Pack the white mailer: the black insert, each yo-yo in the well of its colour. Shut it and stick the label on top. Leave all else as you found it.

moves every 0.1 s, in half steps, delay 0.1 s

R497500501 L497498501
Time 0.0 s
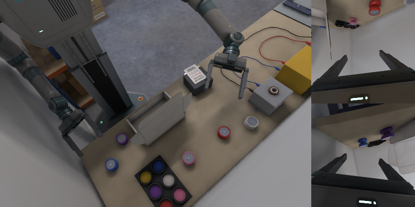C561 R397703308564528428577465554128e300654415 L546671347469512406594516471128e519632474

hold
R494500498 B500501500
R492498497 B500503501
R489498495 B500504501
R487498494 B500505501
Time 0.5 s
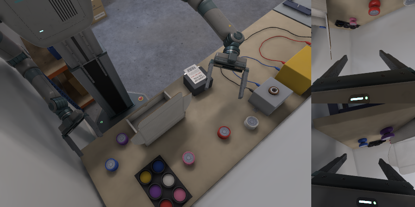C561 R398703308564528428577465554128e301654415 L547671348469513406594516471128e519632474

R482500490 B499506502
R478500490500502500500 B499507502
R475500488 B499508502
R472498488 B500509502
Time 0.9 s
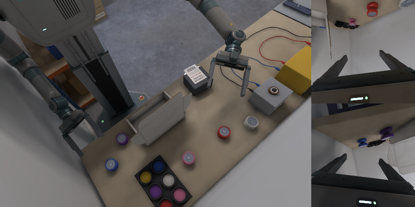C561 R398703308564528428577465554128e301654415 L550672351470512406595516472128e521632476

R471498485 B500510503
R468498483500502500500 B499511503
R465500481 B499512503
R462500481 B499513504
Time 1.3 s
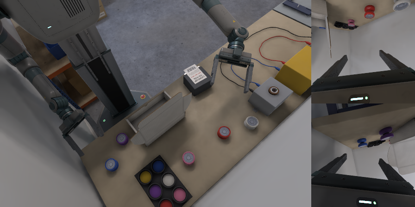C561 R398703308564528428577466554128e302653415 L554672355471513405595516473128e524632480

R460500480500502500500 B499514504
R458498476 B499514504
R456498475500504500500 B499515504
R455498474 B499515504
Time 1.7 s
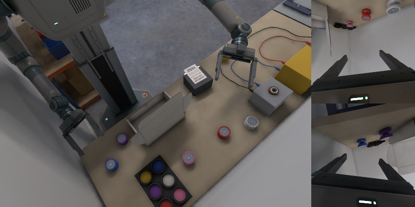C561 R399703309564528429576466555128e304652416 L560672360472512405595516474128e528632485

R455500474 B499516504
R452500475498502499500 B499516504
R450500473499504497500 B499517505
R450498473 B499517505
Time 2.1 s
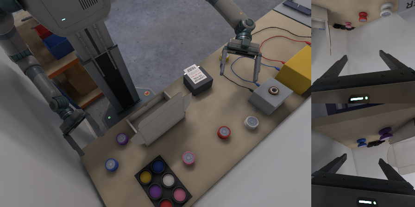C561 R399703309564528428576466555128e306651417 L566672367473512405595516475128e533632491

R450498473500504500500 B499517505
R450498473 B499516504
R449500472 B499516504
R450500471500502500500 B499517504
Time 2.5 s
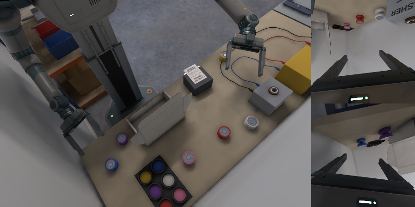C561 R399703309564528428576465554128e309650419 L573672374474512404596516476128e538632497

R451500472500502500500 B499517505
R453498473500504500500 B498516505
R454500476 B498515504
R452500475 B499515504
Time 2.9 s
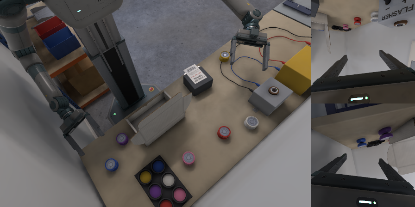C561 R399703309564528428576465555128e312648420 L579672381476512404596516478128e543632504

R454500476500502500500 B500515504
R458498476 B499514504
R460498477500504500500 B499513503
R461498479 B499513503
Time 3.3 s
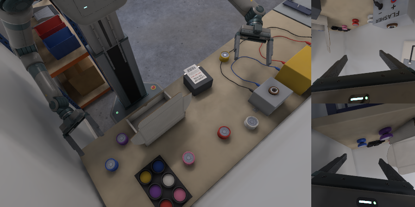C561 R399703309564528429576465555128e314647421 L585672386477513404596516479128e547632509

R463500480 B499512503
R466500482 B499511503
R470500484500502500500 B500509503
R471500485 B500508503
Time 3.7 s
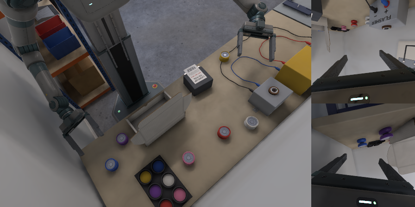C561 R398703309564528428576465554128e317646422 L589672392478512403597516480128e550632514

R474500485 B500508502
R477500487 B499507501
R481500492500502500500 B499505501
R483500493 B500504502
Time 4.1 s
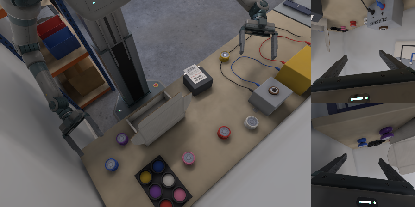C561 R398703308564528428576465554128e319645423 L592672394478512403597516480128e552632517

R485500494 B500503501
B500502500
hold
R497500498
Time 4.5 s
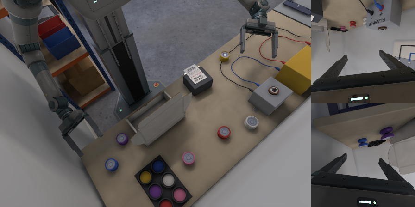C561 R397703308563528428577466554128e319645423 L593672395478512403597516481128e553632518

hold
hold
hold
R505500496501502498460 L497500498501498503500
R512500489503506495460 L495500494500496507500
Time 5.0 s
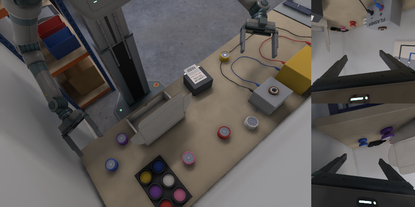C561 R397703308563528428577466554128e319645423 L593671395478512403597516481128e553632518

R528498473504514491460 L491502489499492516500
R543498459507520486460 L488504485499486523500
R557498442511528481460 L487506479499482533500
R567498430513532477488 L489504478499478538500
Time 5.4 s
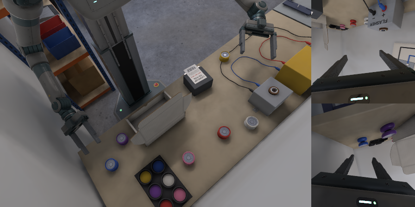C561 R401703305560527425578461549057e323649422 L592672394481511402596523484128e552633518

R570500419515534478500 L490504476498476542500
R571502413517534478500 L494502477498474542500
R572504409521532480500 L499498477497474544500
R573506407524532482500 L500496478497474544500
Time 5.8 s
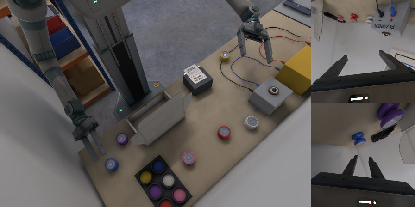C561 R412703293549527417580449531045e336658416 L591673390492507401590543496128e548637519

R571508406527530485500e574544402 L502494482497476544500
R573512407530526484500e575538394 L504494483497476544500
R574516412533522486500 L507492486497476544500
R576518416537520489500 L509492487497474544500
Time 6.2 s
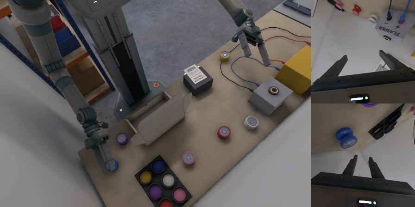C561 R424705277538534414578438510045e348666402 L592673387504505400577564506128e544640520

R576518424540516491500 L510492490495474543500
R577520429542514492500 L510492490495476543500
R578520439546510493500 L511492491494476544500
R576520448548506494500e565488375 L512492493494476544500
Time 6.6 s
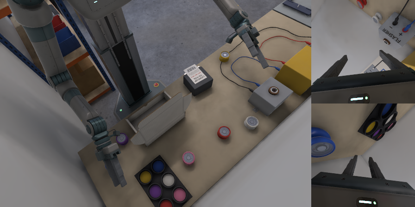C561 R437708265532550419574434489045e359669383 L593672385517505402558580514128e541642521

R575518461548504494500e565482382 L511492495496476545500
R572516472549502495500e567478391 L511492495497476544500
R570514482551502493500 L508494496495478543500
R568510493551500493500 L507496497494478544500
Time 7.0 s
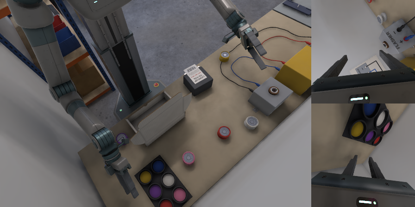C561 R449712257531568433571437469045e370667364 L596671384528508404534592518128e539643521

R564508505551500493500 L506496499494478544500
R560504514551500496500 L503496499496478545500
R555502523551500496500 L500498500496478545500
R552500530551502496500 L498498499496478545500
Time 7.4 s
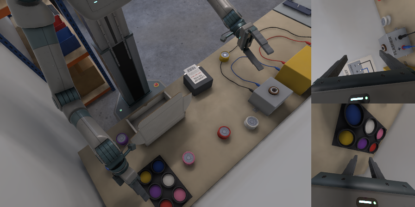C561 R460714257533583454569446452045e380663350 L597671383537514408508598518128e537645521

R547498537551504496500 L496498499494478544500
R543496544552504499500 L493500503494478544500
R537494549550506500500e571472459 L489500502496478545500
R535494555551508503500 L486502503496478545500
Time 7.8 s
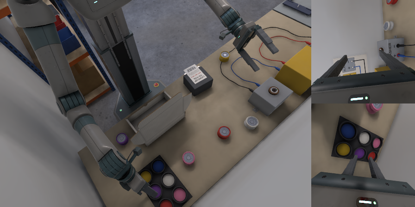C561 R468714262534592478568460438045e390658342 L597671383543521412481597514128e534647520

R532494560550510505500 L483502503496480545500
R528492562549510507500 L481504504496480545500e472528481
R522492561544510506500 L475504505496480545500e470530477
R515492556539510507500 L471506504496478545500e466532475
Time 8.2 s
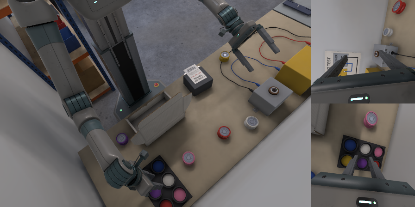C561 R473714271531595502565481426045e401654337 L595672383547531417456589508128e531650518

R511498544529508507500 L465506505497478544500e466530472
R509504530518504505500 L462506506497478544500e465532469
R510518521511502502500 L459506506498478545500e464532468
R513528521508502503500 L457508507498478545500e463532465
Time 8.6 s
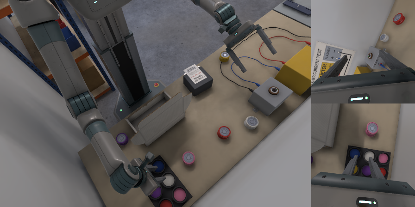C561 R476713278528594518562497421045e407652335 L590673384548541422435576500128e525655514

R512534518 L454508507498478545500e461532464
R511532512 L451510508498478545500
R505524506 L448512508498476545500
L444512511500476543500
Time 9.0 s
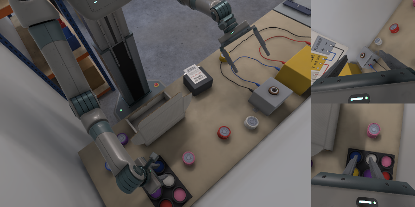C561 R478718281527594521561500421045e409651336 L583675385545552427418557490128e518660509

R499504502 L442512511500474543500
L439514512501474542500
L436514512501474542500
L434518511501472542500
